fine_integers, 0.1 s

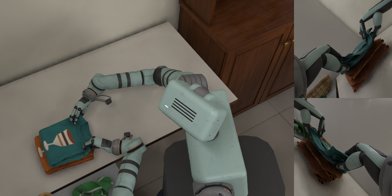R 569 -261 66, 43 61 -67, 39 54 75, 5, tips 12 26 106, 17 44 106, 3 45 106. L 514 -140 64, 75 -10 -65, -65 9 -76, 4, tips 11 -28 106, 16 -44 106, 3 -44 107. Base. Camera 329 569 1331, -5 -60 -80, -100 7 1
56892,-26064,6649,8076,25354,11344,534,1247,2647,10576,1715,4381,10595,331,4501,10631,51407,-13978,6430,-16068,18433,-8419,369,1146,-2806,10570,1571,-4436,10602,257,-4433,10664,0,0,0

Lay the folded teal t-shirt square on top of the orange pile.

57024,-25841,6757,8073,25352,11335,0,1247,3247,10476,1815,4681,10595,331,4701,10531,51603,-14046,6560,-16075,18431,-8412,0,1246,-3306,10370,1771,-4536,10502,351,-4612,10462,-5,0,2
